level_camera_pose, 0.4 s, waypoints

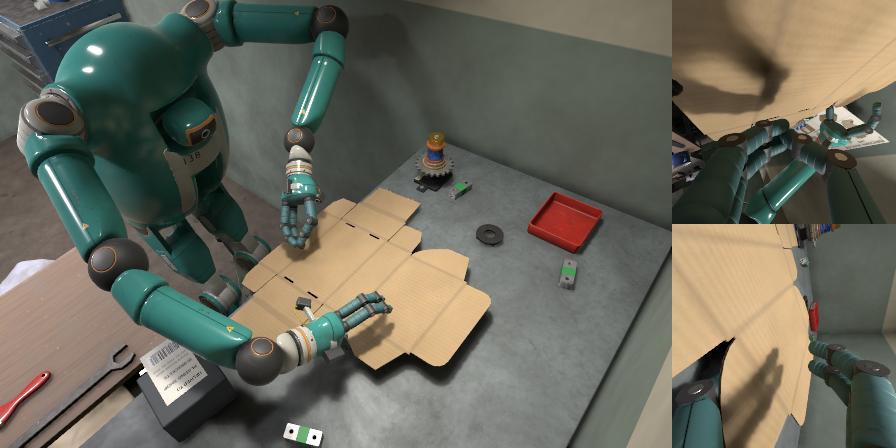R -1 708 426, 77 38 51, 38 -92 12, 53, tips 0 -36 145, 12 35 146, -12 35 147. L -154 707 625, -3 50 -87, 81 -50 -32, 0, tips 0 4 144, 12 -2 146, -12 -3 145. Base. Camera 1614, -7 72 69, 99 10 0
R500677357577538551538408512053t500500500i500500500m500500500 L462677406497550413581450468000t500500500i500500500m500500500 B500500500

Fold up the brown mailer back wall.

R496676361577537551520409536056t500499500i500501500m500501500 L466684395503555417593469483000t500501500i500499500m500499500
